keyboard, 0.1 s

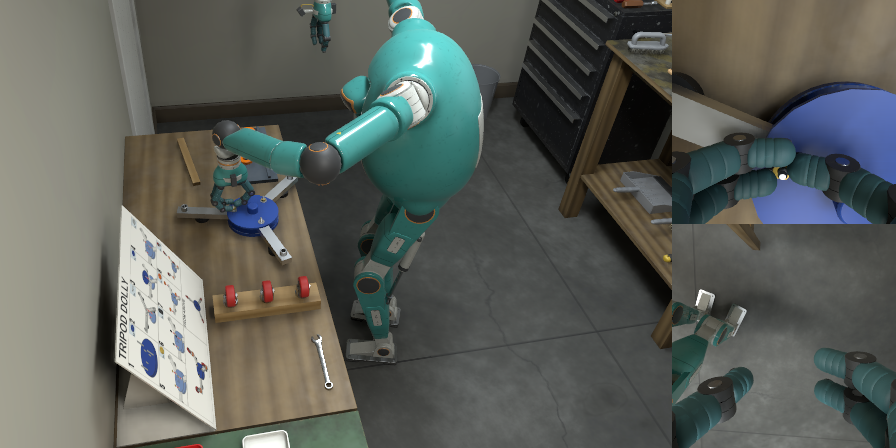R -2 976 2021, 0 100 0, -35 0 94, 40, tips 0 -29 145, 12 28 146, -12 28 146. L -223 1147 1364, 1 100 0, 93 -1 37, 0, tips 0 11 130, 12 -2 127, -12 -11 132. Base. Camera 1187, 3 66 75, 100 -5 0

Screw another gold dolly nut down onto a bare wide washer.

R> x1 L> q1 x1 thumb 0 3 2 middle 0 -4 2
